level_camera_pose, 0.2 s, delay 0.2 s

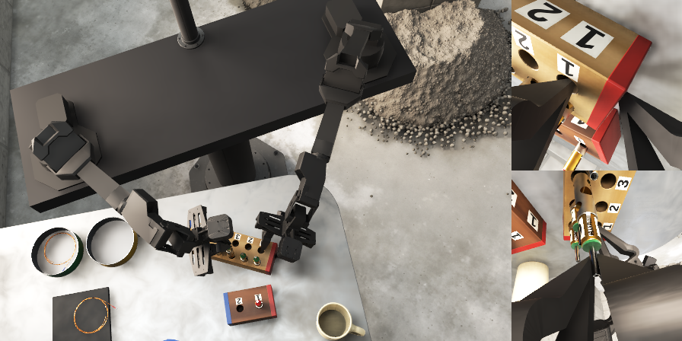R -158 1116 277, 56 82 9, -14 -1 99, 4. L -65 1225 282, -46 78 -42, 89 38 -27, 35. Camera 1275, -8 92 38, 100 8 0
R460779319556582509486499599004 L484806320454578458589538473035

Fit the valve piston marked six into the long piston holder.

R457775331556583509485499599000 L484806321454578458589538473025
